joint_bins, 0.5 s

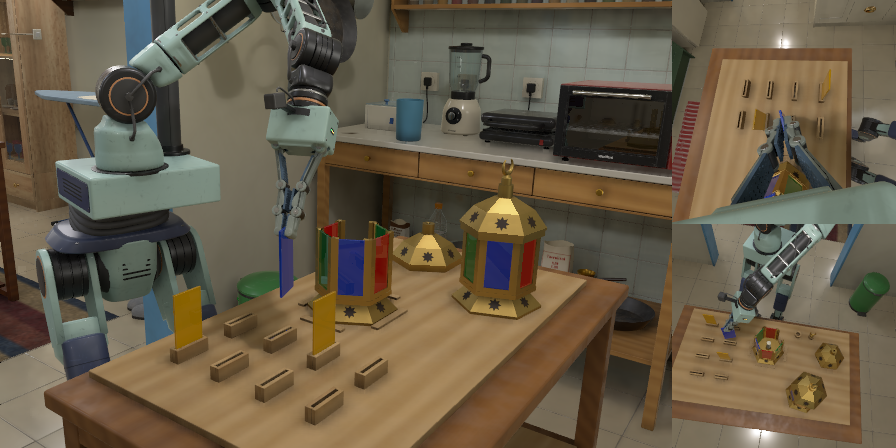R joints -75 51 -76 113 36 42 42, 520 49 205, 27 -38 -88, -82 -58 0, 3. Torso joints 388. Camera 1311 -483 480, -75 60 -28, 62 79 2

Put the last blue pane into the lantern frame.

101 81 121 150 106 99 72 0 128
